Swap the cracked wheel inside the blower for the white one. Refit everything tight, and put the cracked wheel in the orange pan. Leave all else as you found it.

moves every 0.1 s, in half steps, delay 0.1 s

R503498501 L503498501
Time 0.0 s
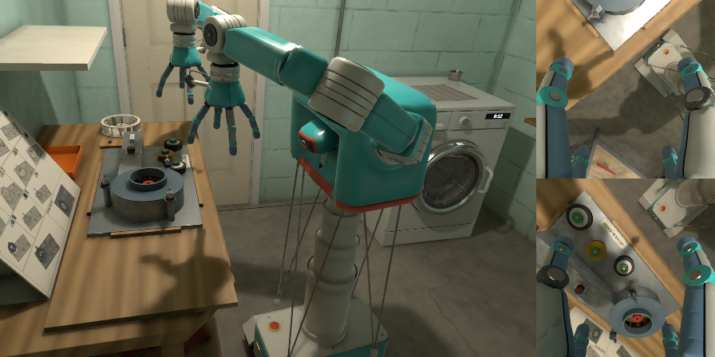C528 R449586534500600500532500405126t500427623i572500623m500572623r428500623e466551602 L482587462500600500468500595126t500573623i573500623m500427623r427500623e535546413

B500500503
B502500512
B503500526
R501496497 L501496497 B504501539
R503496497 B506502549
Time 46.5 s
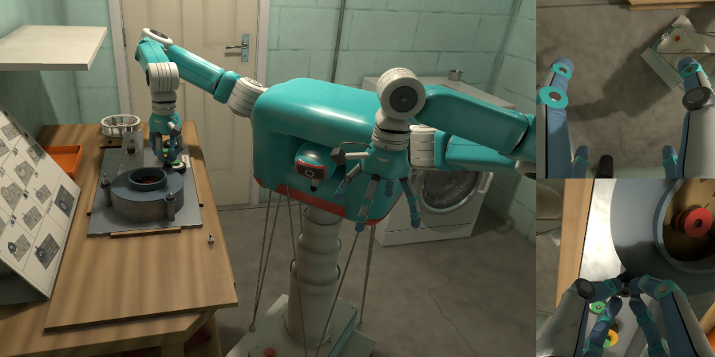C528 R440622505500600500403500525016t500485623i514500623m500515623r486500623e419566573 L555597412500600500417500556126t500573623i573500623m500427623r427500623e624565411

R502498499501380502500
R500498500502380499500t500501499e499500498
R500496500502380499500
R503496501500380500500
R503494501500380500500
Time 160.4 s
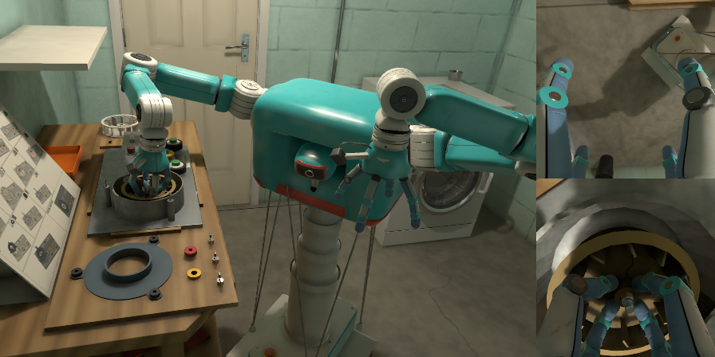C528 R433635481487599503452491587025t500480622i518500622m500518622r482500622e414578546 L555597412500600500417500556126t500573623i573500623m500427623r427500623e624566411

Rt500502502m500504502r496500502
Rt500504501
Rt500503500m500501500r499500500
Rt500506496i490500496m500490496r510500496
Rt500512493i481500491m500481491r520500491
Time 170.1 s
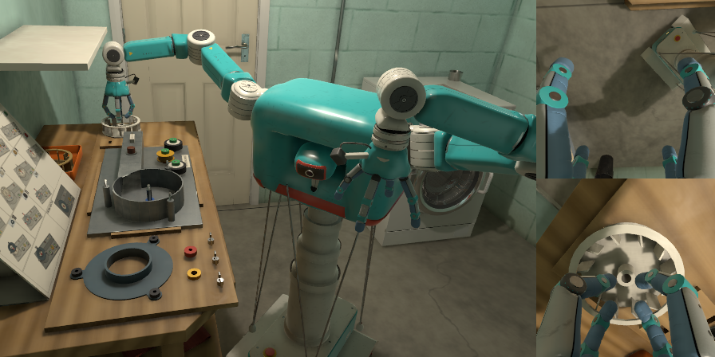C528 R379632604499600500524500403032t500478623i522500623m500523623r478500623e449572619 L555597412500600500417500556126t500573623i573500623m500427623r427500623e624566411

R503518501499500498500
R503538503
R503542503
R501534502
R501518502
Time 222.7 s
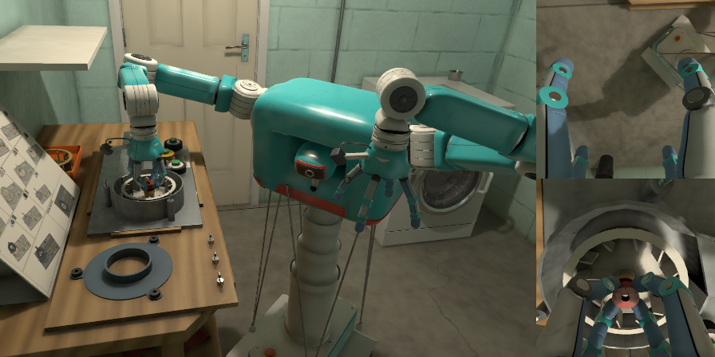C528 R433629481500600500539500592022t500483623i518500622m500518623r482500623e414579550 L555597412500600500417500556126t500573623i573500623m500427623r427500623e624565411

R501496502500622500500
R501496502500622500500
R501496502500620500500
R501496502500620500500
R501496502500620500500i488501495m501485493r516501493e504488499
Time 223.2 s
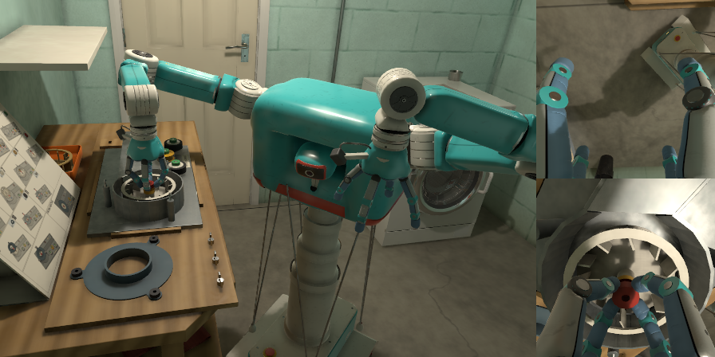C528 R433629481500600500600500504022t500483623i518500622m500518623r482500623e414576550 L555597412500600500417500556126t500573623i573500623m500427623r427500623e624565411

R501496502500620500500
R501496502500612500500
R501496502500570500500i488501494m501485492r515501492
R501496502500526500500i488501494m501485492r515501492
Rt500511495i487501494m501484492r516501492
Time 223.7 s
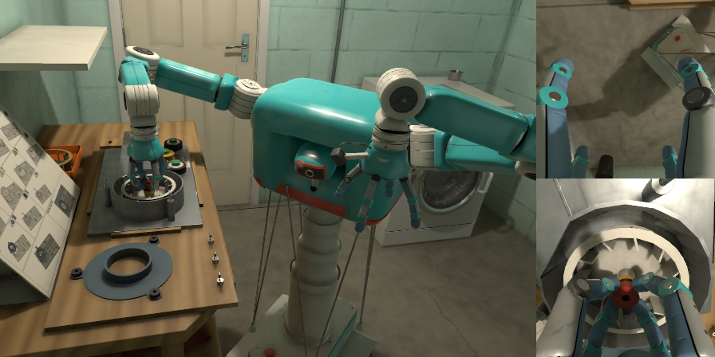C528 R433629481500600500568500427022t500483623i518500623m500518623r483500623e415574550 L555597412500600501417500556126t500573623i573500623m500427623r427500623e624565411

Ri488501495m501485493r515501493
Rt500508497i491501496m501488495r512501495
Rt500503499i497500499m500496499r504500499
R501496502500496500500t500499500i501500500m500501500r499500500
R500496500500488500500t500498500i502500500m500502500r498500500
R500498500500476500500t500497499i503500499m500503499r497500499
R503498501500440500500t500497499i503500499m500503499r497500499
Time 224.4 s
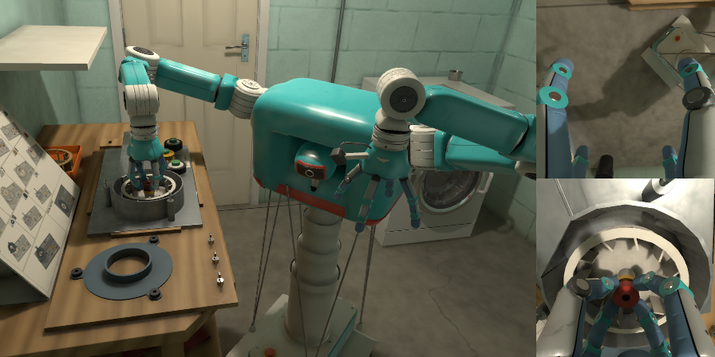C528 R433629481500600500568500427024t500481624i519500623m500519624r481500624e415574550 L555597412500600500417500556126t500573623i573500623m500427623r427500623e624565411

R503498501500406500500
R501498502500392500500t500498500i501500500m500502500r498500500e499502503
R501496502500390500500i501500501
R501496502498388501500
R501498502500388500500r499500500
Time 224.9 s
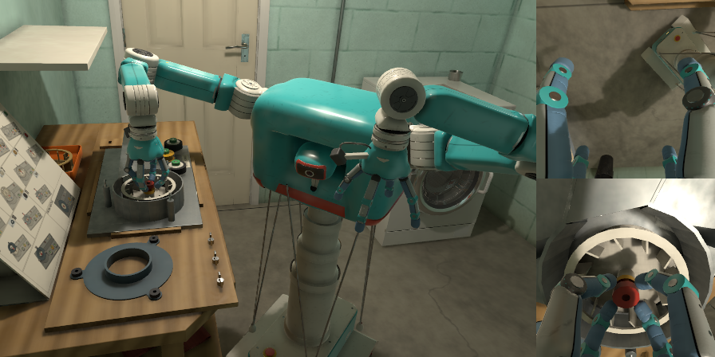C528 R433629481500600500600500501031t500478623i522500622m500522623r478500623e414575550 L555597412500600500417500556126t500573623i573500623m500427623r427500623e624565411

R501498502500388500500
R502496499500386500500
R501498502498386501500e500502500
R501496502498388501500
R503496501500388500500
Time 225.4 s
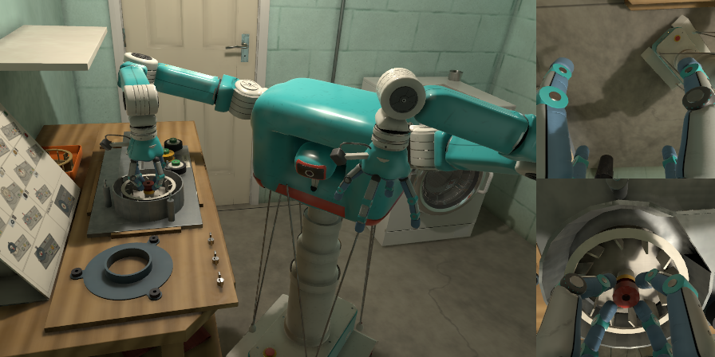C528 R433629481500600500549500587031t500478623i523500623m500522623r477500623e414578550 L555598412500600501417500556126t500573623i573500623m500427623r427500623e624565411

R503498501501388502500
R501498502498388501500
R501496502500388500500
R501496502500390500500
R500498500500388500500e499504498
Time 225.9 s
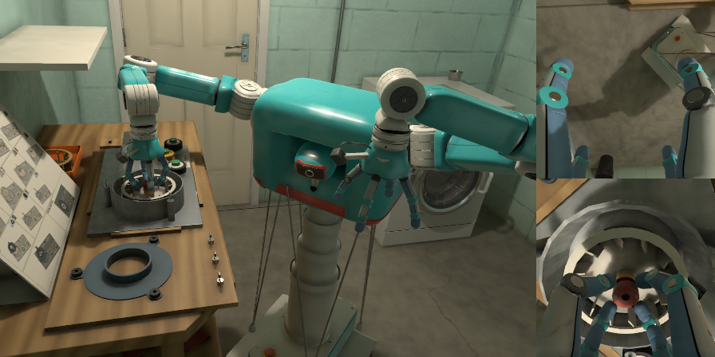C528 R433629481500600500449500586031t500478623i523500623m500522623r477500623e413580550 L555597412500600500417500556126t500573623i573500623m500427623r427500623e624565411

R500498500498388501500
R503496501498388501500
R503498503500388500500
R501498502501388502500
R500496500501388502500e499502498
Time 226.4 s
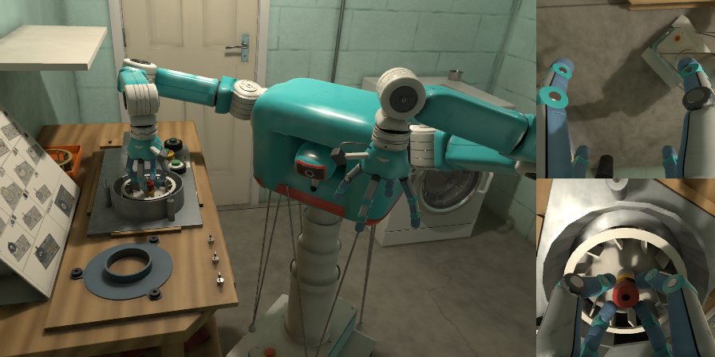C528 R433629481500600500400500499031t500478623i523500623m500522623r477500623e413582550 L555597412500600500417500556126t500573623i573500623m500427623r427500623e624565411

R501496502500396500500
R501496502500436500500
R501498502500476500500
hold
hold
